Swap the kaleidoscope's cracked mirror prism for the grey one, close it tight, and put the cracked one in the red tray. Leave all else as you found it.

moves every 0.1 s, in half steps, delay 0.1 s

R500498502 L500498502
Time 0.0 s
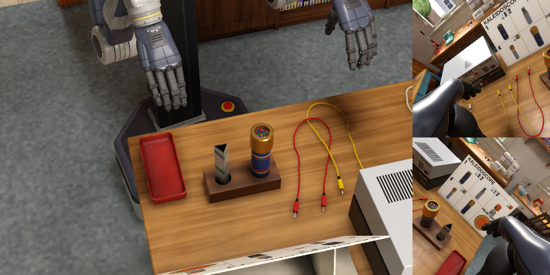C552 R473750483500600500539500408096t515488623i521606624m504606625r487607622l472604602e438766532 L566759515500600500461500592096t515512623i521394624m504394625r487393622l472396602e539769580

B500504496
B500514487
B500526475
B500538463
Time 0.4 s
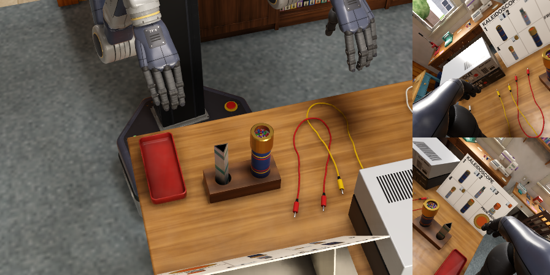C552 R472750484500600500536500407096t515488623i521606624m504606625r487607622l472604602e439766534 L566758513500600500464500593096t515512623i521394624m504394625r487393622l472396602e541769580

B500548454
R506498504 B500555448
B501557446
B501557446
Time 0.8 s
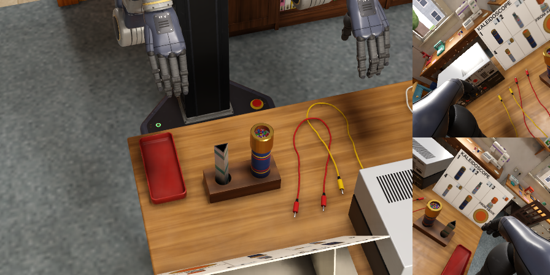C552 R477750493500600500522500403096t515488623i521606624m504606625r487607622l472604602e448766546 L573759508500600500478500598096t515512623i521394624m504394625r487393622l472396602e555769578

L496500498 B501553449
B500546455
B500536465
B500525476
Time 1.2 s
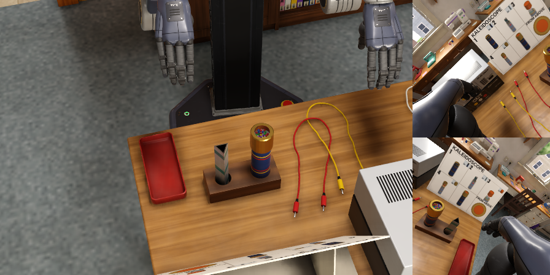C552 R481750501500600500507500400096t515488623i521606624m504606625r487607622l472604602e461766558 L579759501500600500493500600096t515512623i521394624m504394625r487393622l472396602e572769572

B500512488
hold
hold
hold
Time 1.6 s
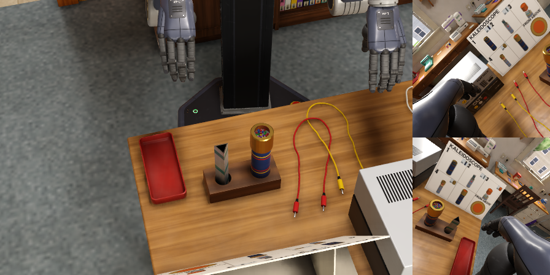C552 R481750502500600500504500400096t515488623i521606624m504606625r487607622l472604602e465766561 L579759499500600500496500600096t515512623i521394624m504394625r487393622l472396602e576769570

hold
hold
hold
hold
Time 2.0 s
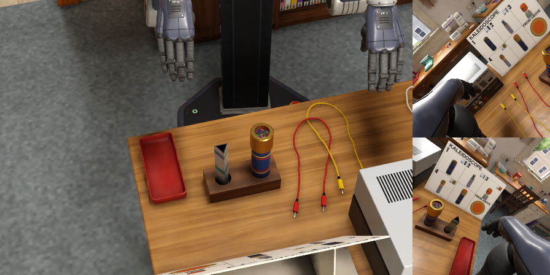C552 R481750502500600500504500400096t515488623i521606624m504606625r487607622l472604602e465766561 L578759499500600500496500600096t515512623i521394624m504394625r487393622l472396602e576769570

hold
hold
hold
Li501500500r500513502l500503502
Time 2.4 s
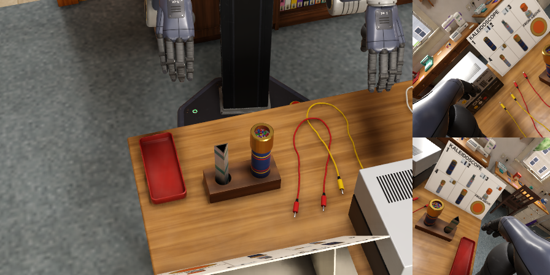C552 R481750502500600500504500400096t515488623i521606624m504606625r487607622l472604602e465766561 L578759499500600500496500600096t515512623i521394624m504394625r487393622l472396602e576769570

Li502500500m501500500r501546492l502524507
Li502500500m502500500r502561468l506556494
Lr502549450l507560465
Lr502521458l504537454
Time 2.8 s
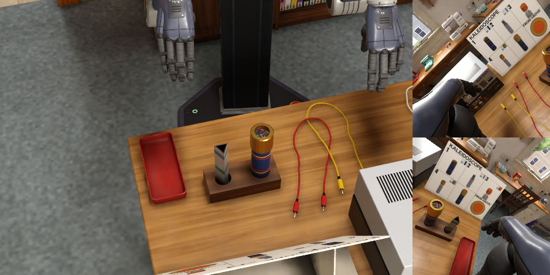C552 R481750502500600500504500400096t515488623i521606624m504606625r487607622l472604602e465766561 L579759499500600500496500600096t515512623i523395624m505394625r488450602l476440605e576769570

Ll501508467
Ll500499486
Lr500499495l501499494
Ll501500497
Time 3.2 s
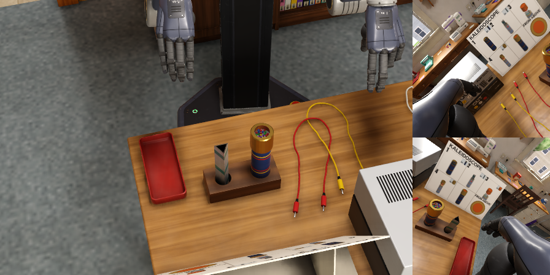C552 R481750502500600500504500400096t515488623i521606624m504606625r487607622l472604602e465766561 L579759499500600500496500600096t515512623i523394624m506394625r490461570l478461562e576769570

Ri501500500r500487501l500497502
Ri502500500m501500500r500460494l502476507
Ri502500500m502500500r502439468l506444494
Rr503450451l507440465
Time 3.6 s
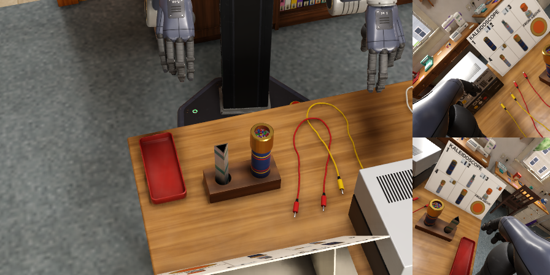C552 R481750502500600500504500400096t515488623i523605624m504606625r487577620l473588608e465766561 L579759499500600500496500600096t515512623i523394624m506394625r490460567l479461560e576769570

Rr502477453l504463454
Rr501496475l501492467
Rr500500491l500501486
Rt500501501i500497501m500498500l501501494 Lt500498501i500503501m500502500
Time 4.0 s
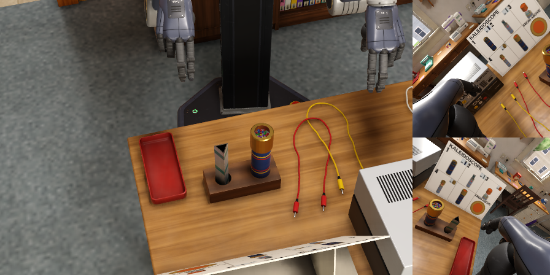C552 R481750502500600500504500400096t515488623i523606624m506606625r490540567l478539564e465766561 L579759499500600500496500600096t515512623i523394624m506394625r490460567l479461560e576769570

R511502495500508500500t500510501i500487501m500490500l501500497 L491502496500500506500t500490501i500513501m500510500
R525506485500518500500t500511501i500486501m500488500 L480508489498498515500t500489501i500514501m500512500
R535508476500526500500t500515501i501489500m500488500 L470514481496496524500t500486501i501511500m500512500
R544510472500532500500t500503501i501501500m500499500 L465522476496496530500t500489500i501503500m500511500
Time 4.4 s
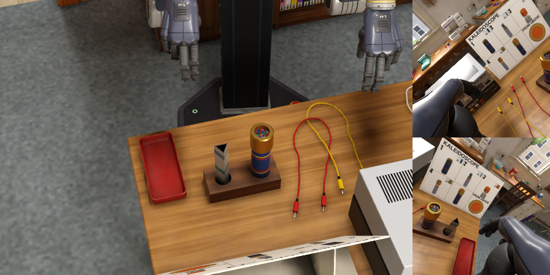C552 R485751500500600500495500400081t515498624i523592626m506596625r490540566l479539560e466766560 L575760497492600499495500600081t515502624i523408626m506404625r490460567l479461560e576769571

R548512469498534501500t500513501i500495500m500494500r500500498l500500499 L462528475496496532500t500495500i500504500m500505500
R549512468498536501500t500504500i500496500r500500499l500499500 L463530477496494532500i499500500m500501500
R548514469500536500500t500501499i500497500l500499500 L461532477494494533500t500490500i499506500m500504500r500500498l500500499
R548514469500534500500t500497499i500499500r500500501l500500501 L463538479494496533500t500499500i500499500m500501500r500500499l500501500
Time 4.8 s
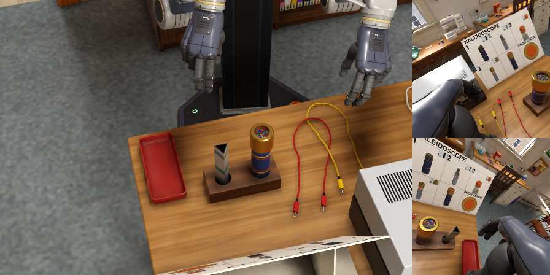C552 R496754492500600500468500405066t515508625i524588626m506589625r490540565l479539559e473763556 L566766491468595496491501600069t515495624i523411626m506411625r490460567l479461559e574771575

R548514469498534501500t500513499i499492500m500492499r500501499l500501498 L466542480494496533500t500487499i500506500m500507499r500500498l500500499
R546512469498536501500t500503500i500499500m500498500r500500501l500501500 L466544482494494533500t500503500i501500500m501500500r500500501l500500501
R546514469500536500500t500498500i500502500m501501500 L467546484495494535500t500504500
R544516470500536500500r500500501 L469546484495496535500r500500501
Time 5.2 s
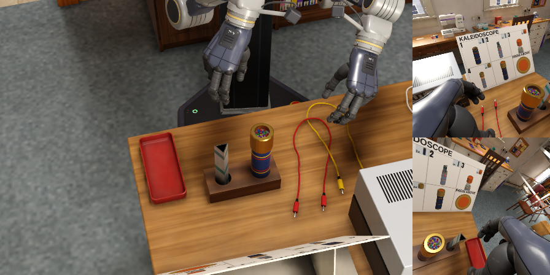C552 R506757485500600500444500417058t515512624i523584626m506585625r490540566l478539559e481758551 L557776486446583491487502599058t515488624i524415626m506415625r490460566l479461559e572773582

R540520473498536499500 L466546482494496533500m500499500
R536522474498534499500m500501500 L463546485496494532500
R531526477500534500500 L461546486496494532500
R528530482500536500500 L459546486494496533500
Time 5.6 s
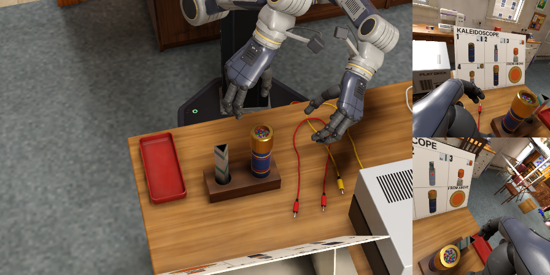C552 R515762478500600500423500436067t515506624i524588626m507588625r490540566l478539560e490751547 L549786482426566486483502599064t515493625i524414626m507413625r490460566l479461560e571775588

R523536486499536498500 L458542489494496533500
R518542489498534499500 L458542489496494532500
R509542495498530501500 L461536492495496528500
R504538499500526500500 L467528494496496522500
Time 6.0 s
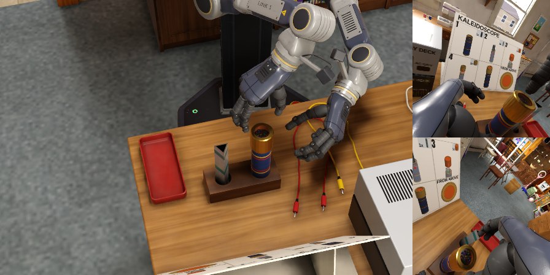C552 R520771475500600500409500459067t515506624i524588626m507588625r490540566l478539560e498745545 L539795478413546482480500598064t515493625i524414626m507413625r490460566l479461560e571775591

R500524500500518500500 L479516497497496513500
hold
L499498502501500502500
hold
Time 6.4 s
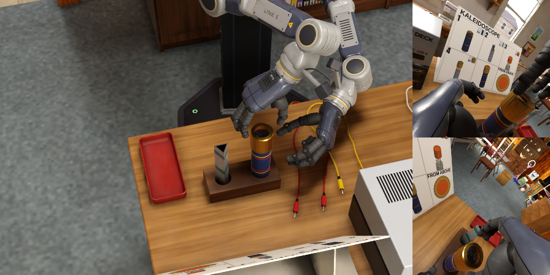C552 R521776474499600500405500469067t515506624i524588626m507588625r490540566l478539560e501742544 L536798477410538479478500597064t515493625i524414626m507413625r490460566l479461560e570775591

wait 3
L499498502
R497498503
hold
R499498502 L499498502
hold
R499500502 L494500502
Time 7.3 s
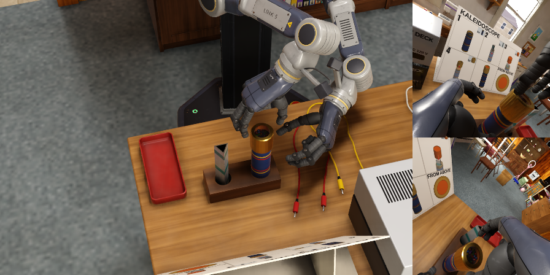C552 R521776475500600500405500469067t515506624i524588626m507588625r490540566l478539560e501742544 L536797477409537480478500598064t515493625i524414626m507413625r490460566l479461560e570775591

R501510504 L479506499
R503522503 L466514497
R501532502 L455518493
R499536502 L450520493
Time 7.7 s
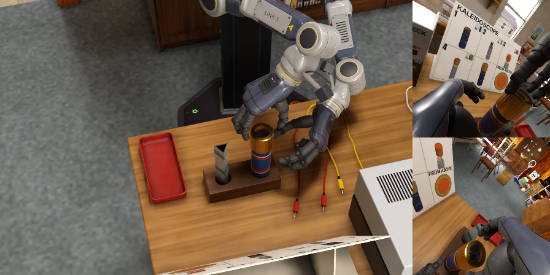C552 R521779475500600500405500469067t515506624i524588626m507588625r490540566l478539560e501742545 L531800476409537480478500598064t515493625i524414626m507413625r490460566l479461560e570775591

R499532502 L455516493
R499524502 L465512495
R499510502
L495500503
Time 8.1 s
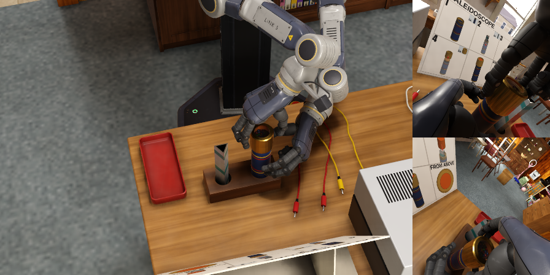C552 R521786475499600501405500469067t515506624i524588626m507588625r490540566l478539560e501744546 L522804475409537480478500598064t515493625i524414626m507413625r490460566l479461560e569774588

hold
hold
Rt500506500i500496500m500494500 Lt500494500i500505500m500506500
Rt500512500i500490500m500488500 Lt500488500i500511500m500512500
Rt500512500i500490500m500488500 Lt500488500i500511500m500512500
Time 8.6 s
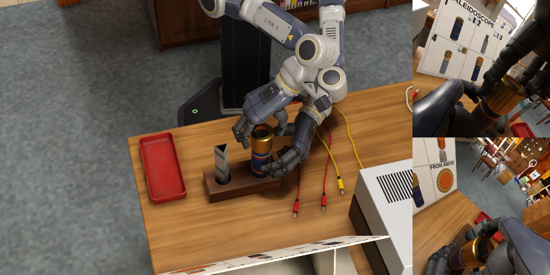C552 R521786475500600500405500469065t515507624i524587626m507587625r490540566l478539560e501744546 L522803475409537480478500598062t515492625i524415626m507415625r490460566l479461560e569775588

Rt500511500i500489500m500488500 Lt500489500i500512500m500512500
Rt500503500i500491500m500499500 Lt500490500i500513500m500512500
Rt501513498i499494499m500494498r500500498l501500499 Lt500500499i500505500m500501500
Rt502527493i499489497m499488496r500500497l501500497 Lt501486497i499506498m499506497r500500498l500500498
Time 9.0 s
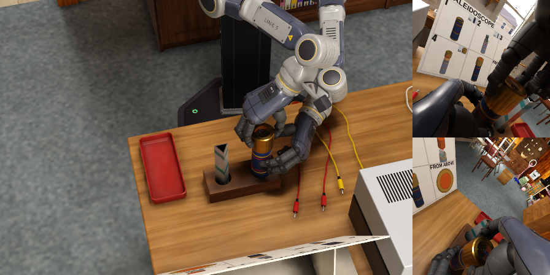C552 R521785475499600500405500469046t515515625i524576626m507576626r490540566l478539560e501744546 L522803475410537479478500597039t515481625i524428626m507427626r490460566l479461560e569774588

Rt503536489i498485496m499484495r500500497 Lt502471492i498511496m499512495r500500497l501500497
Rt503534490r500500497l501500497 Lt503465489i498515495m499516494r500500497
R499498502500496500500t503535489i498481496m500480494r500500497 L501498502i498516495r500500497l501499497
R499498502500486500500r500500497l500500498 Lt503465488i498519495m499519493r500500497
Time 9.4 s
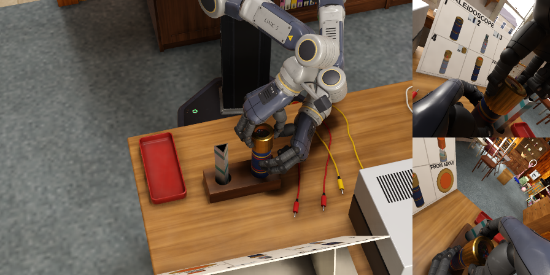C552 R521786475500600500405500469043t516518624i524576625m505576625r490540563l479540557e501744546 L522803475409537480478500598037t515479624i524429625m506427625r490460564l479461557e569775588

R497498503500468500500t502535489m500481494r500500497l500500498 Lr500500497l500500498
R496498501499448498500t501532490i499483496m500483495l500500498 Lr500500497l500500498
R498498501499424498500t498536489i499482496r500501497l500501498
R499500502498406501500t495536488i499481496m501484495l500501498 Lm500518494r500499497l500499498
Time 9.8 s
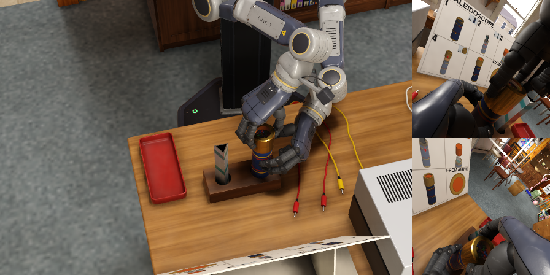C552 R521785475500600501415500447042t521518625i523576625m505574625r490540559l479540554e496751549 L522803474410537479477500597036t516480624i524429625m505428625r490460560l479460554e569775588

R499500502498400501500l500501498
R499500502500398500500t495536488i498482496r500501499
R499500502500398500500e438530523 Lr500499498l500499498
R499500502500400500500
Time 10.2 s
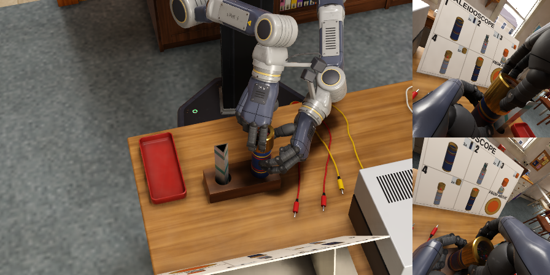C552 R521785475500600500474500404043t514517624i525575625m506575625r490541557l478541552e482763558 L522803475410537479478500597036t515480624i524429625m506428625r490459558l478459552e569775588

R498500501499400498500t503536489m500481494r499501499l500501499
R498500501501400498500 Li497518495r499498499
R498500501502400499500
R498500501500400500500
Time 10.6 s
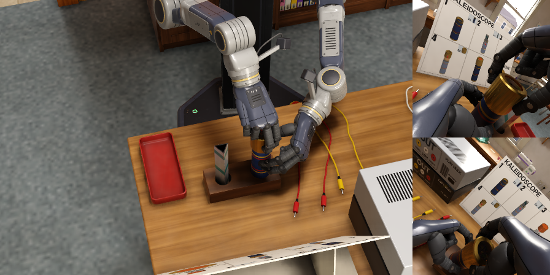C552 R521785475499600500548500412043t514518624i525575625m506575625r490542556l478542551e472765558 L522803475410537479478500597036t515480624i524429625m506428625r490458556l478458551e569775588

R498500501501400498500
R499500502502398499500
R499500502502398499500
R499500502502404499500
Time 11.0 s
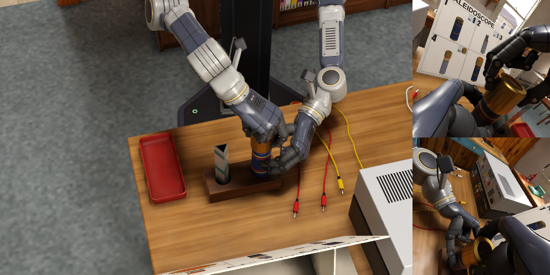C552 R521785475499600499596501471043t514518624i525575625m507575625r490542556l478542551e468757547 L522803475410537479478500597036t515480624i523429625m506428625r490457556l478458551e569775588

R499500502502418499500
R499500502502430499500t504536489r500501500
R499500502502440499500
R499500504502466501500
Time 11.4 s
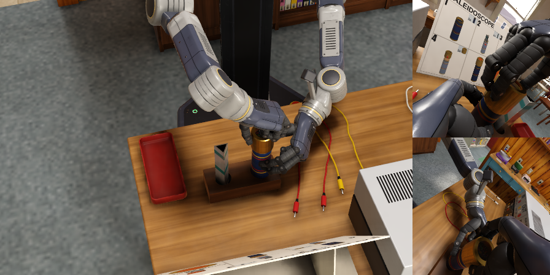C552 R521785474500600499594500535043t515518624i525575625m507575625r490542556l478542551e472740533 L522803475410537479478500597036t515479624i523429625m506428625r490457556l478458551e569775588

hold
hold
Rt502535489i497483496m499483494
Rt501517497i498492499m500491498
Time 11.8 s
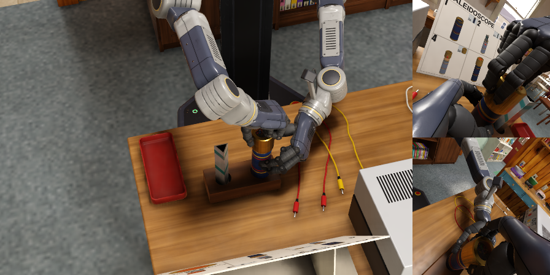C552 R521785474500600499587500549043t516518624i525575625m507575625r490543556l478542551e476733530 L522803475410537479478500597036t515479624i523429625m506428625r490457556l478458551e569775588

R499500504500504500500t500499500i501500500m501500500
R499500504500512500500t500498500i500501500m501502500
R499500502502526499500t500498500i500503500m500503500
R499500502502550501500t500497500i499504500m500503500
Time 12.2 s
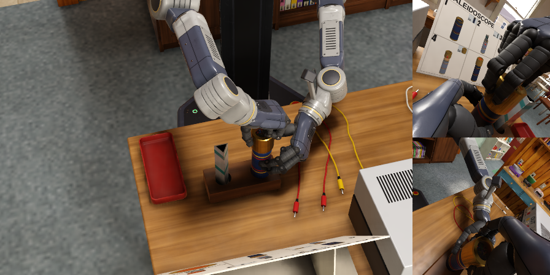C552 R521785474500600499589500545047t516515625i525577626m507577626r490543556l478542551e475735531 L522803475410537479478500598036t515479624i523429625m506428625r490457556l478458551e569775588

R499498504500570500500t500492500i500508500m500508500r500499502l500499502
R499498504500584500500t500493500i499507500r500497504l500499503
R499498504500594500500t500496500i499504500m500504500r500498506l501498506
R501498502500600500500i499500500r500499504l501499503
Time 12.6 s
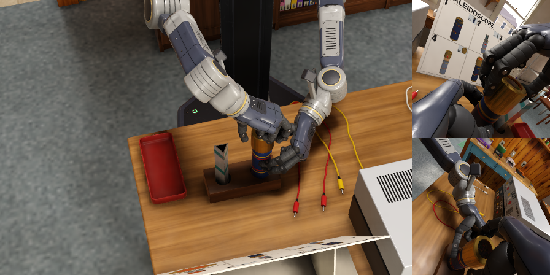C552 R521785475500600500600500497061t515509625i525584626m507584626r490541558l478541552e469751542 L522803475410537479478500598036t515479624i523429625m506428625r490457556l478458551e569775588

R502498501500604500500t500501500
R503498503500604500500r500500502l500500502
R503498503498604501500 Lt502465488
R502498501499604502500r500500502
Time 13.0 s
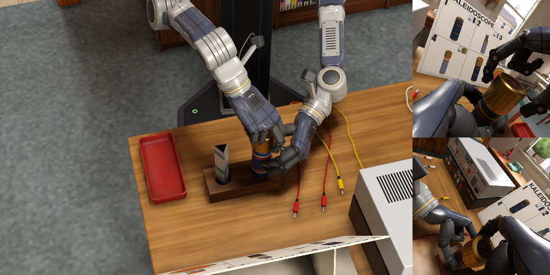C552 R521785475500600501575500434062t515508625i524585626m507585626r490540562l478540555e469763556 L522803475410537479478500598036t515479624i524429625m506428625r490457556l478458551e569775588

R502498501501604502500r500500502l500500502
R502498501501604502500r500500502
R502498501501604502500r500500502
R502498501501606502500
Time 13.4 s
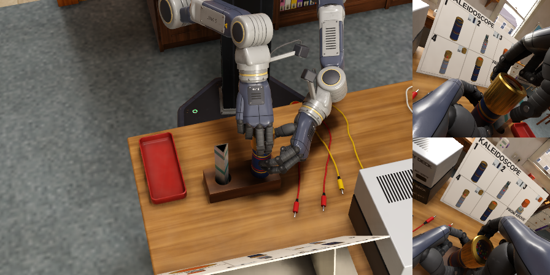C552 R521785475501600500494501400061t515509625i524584626m507585626r490540565l478540559e477764559 L522803475410537479478500598036t515479624i523429625m506428625r490457556l478458551e569775588

R502498501501606502500l501499501
R501498502501602502500
R501498502501596502500
R501496504501584502500
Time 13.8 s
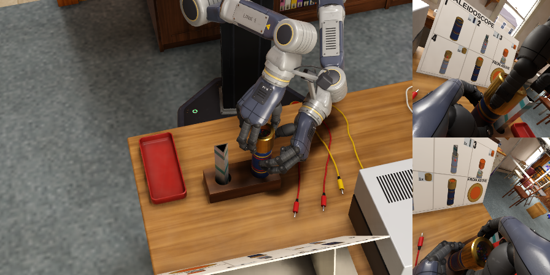C552 R521786474501600500424501435061t515509625i524584626m507585626r490540566l479539560e492755551 L522803475410537479478500598036t515479624i523429625m506428625r490457556l478458551e569775588

R501496504501548502500
hold
hold
hold
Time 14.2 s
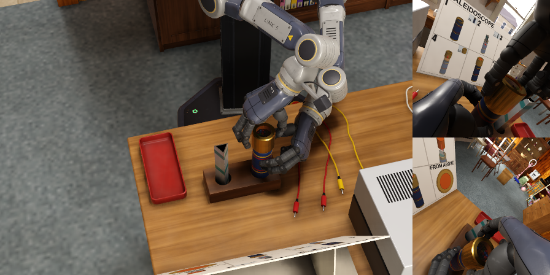C552 R521785475500600500405500469061t515509625i524584626m507585626r490540566l479539560e501744546 L522803475410537479478500598036t515479624i523429625m506428625r490457556l478458551e569775588

Rt500505500i500496500m500495500
Rt500511500i500489500m500488500
Rt500511500i500488500m500488500
R499498502500496500500t500501500i500488500m500488500
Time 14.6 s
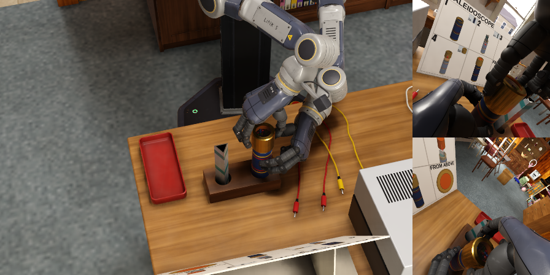C552 R521785475500600500405500469056t515511625i524582626m507582626r490540566l479539560e501744546 L522803475410537479478500597036t515479624i523429625m506428625r490457556l478458551e569775588

R499498502500488500500t500506499i500499499m499498498r500500499l500500499
R499500502500474500500t501521496i499494498m499493497r500500497l500500498
R499500502500440500500t502536491i498489497m499489495l501500497
R499498502499410498500t502536490i498485497m500485495r500500497
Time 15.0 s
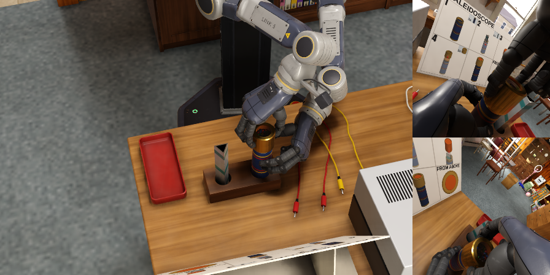C552 R521785475500600500409500459045t516515624i524575625m506575625r490540565l479539559e499747547 L522803475410537480478500598036t515479624i524429625m506428625r490457556l478458551e569775588

R499498502499398498500t501537489i498482496m500482494r500500497l501501497e423562537
R499498502500396500500t501536489m500481494r500500497
R499498502500396500500r500500497l500500498
R499498502500396500500r500500497l500500498
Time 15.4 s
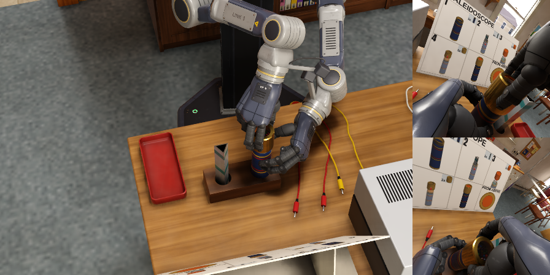C552 R521785475500600501461501408043t516517624i523575625m506575625r490540561l479540555e483761556 L522803475410537479478500598036t515479624i524429625m506428625r490457556l478458551e569774588

R499498502499394498500
R498498501499394498500t501536489r500501497l500501498
R498498501499396498500
R498498501499396498500
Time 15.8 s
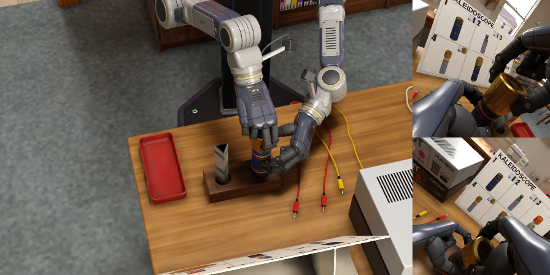C552 R521785475499600500539501408043t516517624i523575625m506575625r490540558l479540553e472765559 L522803475410537479478500598036t515479624i524429625m506428625r490457556l478458551e569774588

R498500501499396498500r500501499l500501499
R498500501502396499500
R498498501502394499500
R498498501501398498500t501536489r499501499l500501499
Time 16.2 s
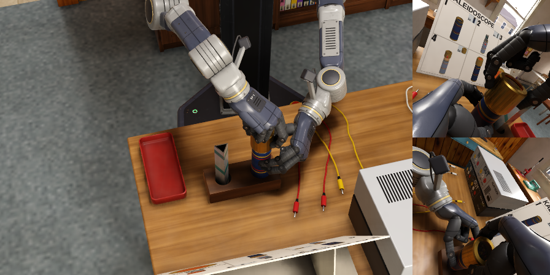C552 R521785475499600500593501464043t516517624i523575625m506575625r490541557l478541552e468757548 L522803475410537479478500597036t515479624i523429625m506428625r490457556l478458551e569774588

R498498501501412498500
R498498501502428499500
R499500502500436500500
R499500504500458500500
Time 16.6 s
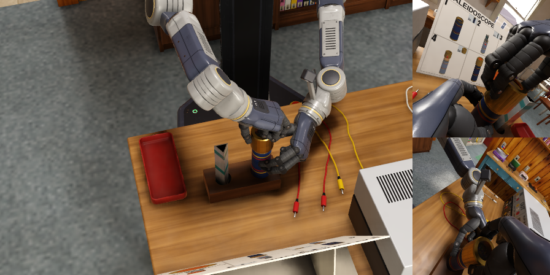C552 R521785475500600500597500525043t516517624i523575625m506575625r490542556l478542551e472741534 L522803475410537479478500597036t515479624i523429626m506428625r490457556l478458551e569774588

R499498504501484502500
hold
hold
Rt500522495i499489498m500488497
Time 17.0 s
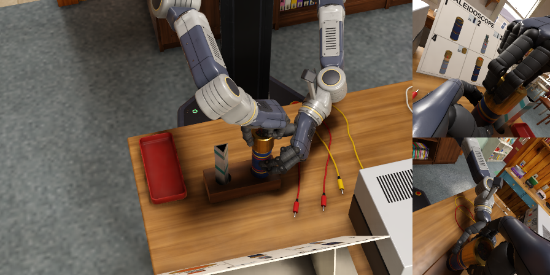C552 R521785475500600500587500549043t515517624i523575625m506575625r490542556l478542551e476733530 L522803475410537479478500597036t515479624i523429626m506428625r490457556l478458551e569774588

R499500502500504500500t500504500i500498500m500498500
R499498502500512500500t500499500i500501500m500501500
R499500502500526500500t500498500i500502500m500502500
R499500502500550500500t500497500i500503500m500503500
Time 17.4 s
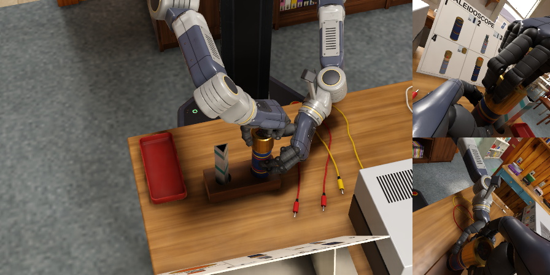C552 R521785475500600500589500545046t515516625i524576625m507577626r490542556l478542551e475735531 L522803475410537479478500597036t515479624i523429626m506428625r490457556l478458551e569774588

R499500502500570500500t500493500i499506500m500505500r500499502l500499501
R501498504500582500500t500493500i499509500m500509500r501497503l501497503
R501498504500594500500m500505500r500499506l501497504
R501498504500602500500t500499500i500502500r500499504l501499505
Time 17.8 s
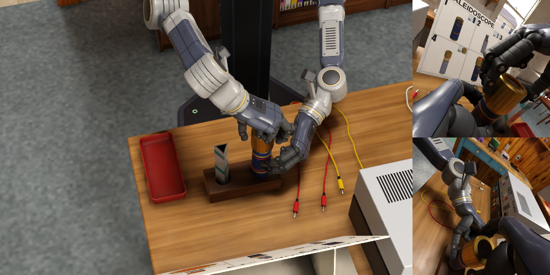C552 R521785475499600500599501488061t515509625i523585626m507585626r490540558l478540553e468751541 L522803475410537479478500598036t515479624i523429626m506428625r490457556l478458551e569774588

R503498503500604500500m500499500r500500503l500500503
R505498503498604501500i501498500r500500502l501499503
R502498501498604501500r500500502l501499502
R502498501500604500500r500500502l500500502
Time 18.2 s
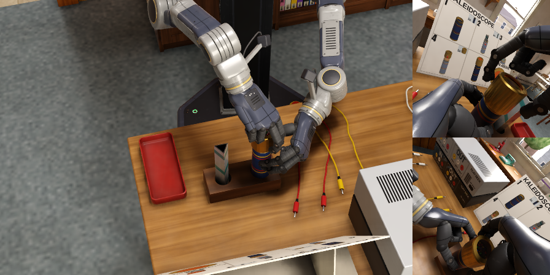C552 R521785475500600500560500420062t515509625i524585625m507585626r490540563l479539557e469763556 L522803475410537479478500598036t515479624i523429626m506428625r490457556l478458551e569774588

R502500501500604500500r500500502
R502500501501604502500r500500502l500500501
R502498501501604502500
R502498501501604502500
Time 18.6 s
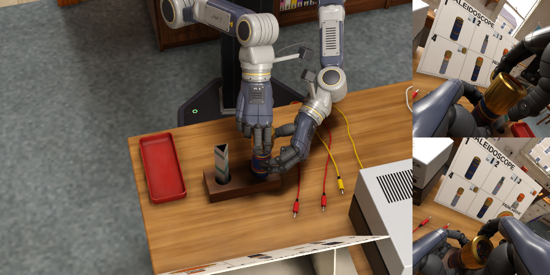C552 R521785475501600500484501401061t515509625i524585625m507585626r490540565l479539559e477764559 L522803475410537480478500598036t515479624i523429626m506428625r490457556l478458551e569774588

R503498503501604502500
R503498503501602502500
R503498503501598502500
R501498504502584501500
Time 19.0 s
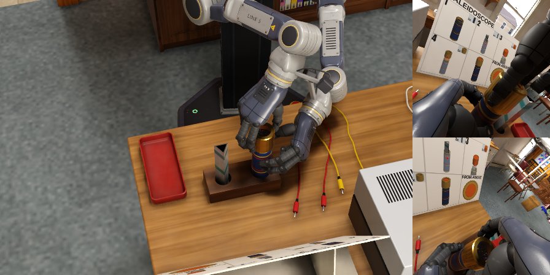C552 R521785475501600500419500442061t515509625i524585625m507585626r490540566l479539559e492754551 L522803475410537480478500598036t515479624i523429626m506428625r490457556l478458551e569774588

R501496504502548501500
hold
hold
Rm500499500
